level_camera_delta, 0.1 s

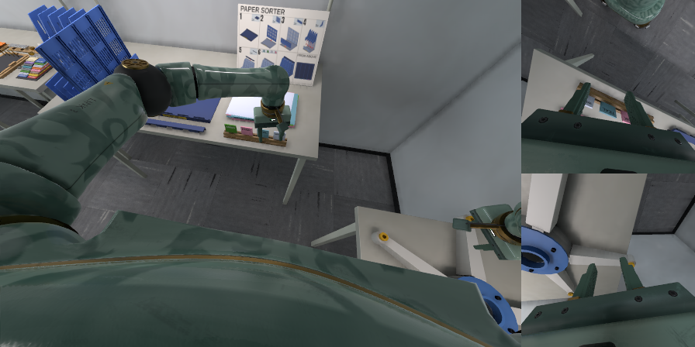R 577 492 66, 37 93 2, -5 0 100, 42. L 36 496 405, 1 100 -4, -100 1 -7, 62. Base. Camera 616, 0 89 46, 100 0 0

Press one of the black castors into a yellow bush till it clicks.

R500500500 L500500500 B499499497
